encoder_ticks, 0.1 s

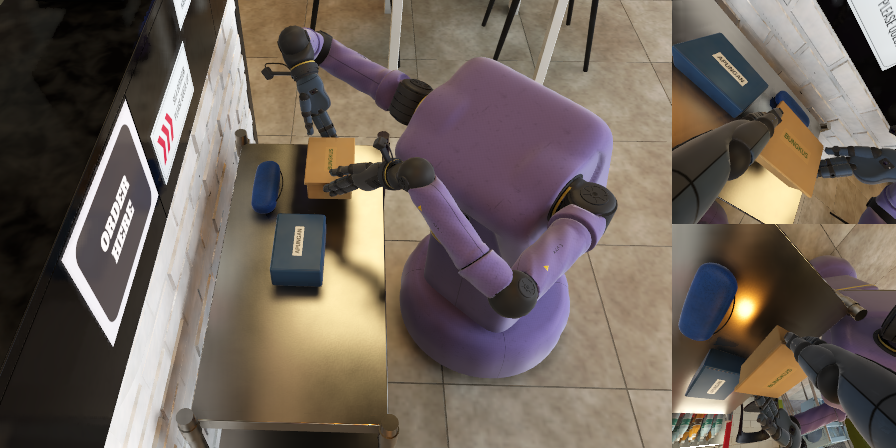R joints 143 85 -76 119 -41 78 15, 499 -286 977, 65 75 -13, -46 25 -85, 29, tips 52 88 64, 26 133 81, 7 133 81. L joints 118 9 -62 102 96 -61 125, 483 -157 963, -53 -82 -19, -68 28 68, 30, tips 52 -88 63, 26 -134 79, 7 -134 79. Torso joints 45. Camera 1171 525 1898, -43 -47 -77, -73 68 -1
3679,3017,1179,3397,1584,2936,2218,29,52,88,64,26,133,81,7,133,81,3389,2155,1341,3204,3137,1348,3471,30,52,-88,63,26,-134,79,7,-134,79,45

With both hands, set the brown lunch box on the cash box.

3686,2998,1190,3381,1582,2928,2234,14,52,88,64,26,128,88,7,128,88,3396,2144,1357,3185,3159,1342,3454,15,51,-88,63,26,-126,88,7,-126,88,45
